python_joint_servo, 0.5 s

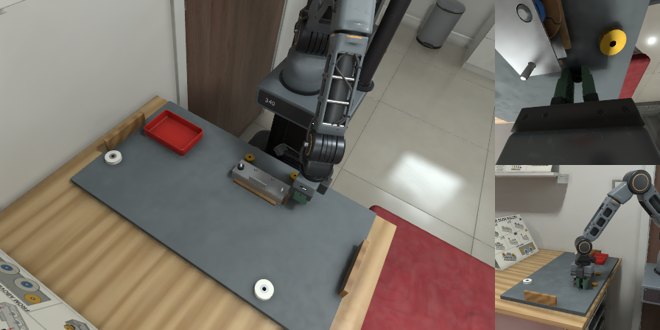R joints -27 34 112 0 33 -63, 436 195 33, 1 0 -100, -100 0 -1, 16. Torso joints 461. Camera 948 244 726, -57 -25 -78, -52 84 12
arm.servo_j([-0.479, 0.601, 1.957, -0.001, 0.575, -1.092])
arm.gripper.move(0.016)
torso.move(0.461)

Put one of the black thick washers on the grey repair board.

arm.servo_j([-0.479, 0.607, 1.956, -0.001, 0.571, -1.092])
arm.gripper.move(0.031)
